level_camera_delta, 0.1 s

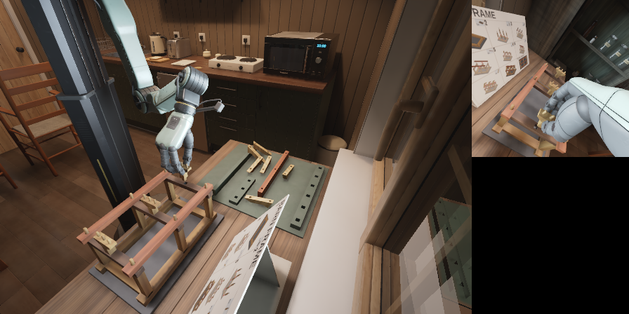R -176 422 554, 0 100 -1, -51 -1 -86, 12, tips 19 39 148, 31 70 150, 7 70 150, -14 46 70. Base. Camera 594, -1 57 82, 100 2 0

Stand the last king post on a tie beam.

R501506501499500500488t503522492i498488495m499489495r500501500 B500500500
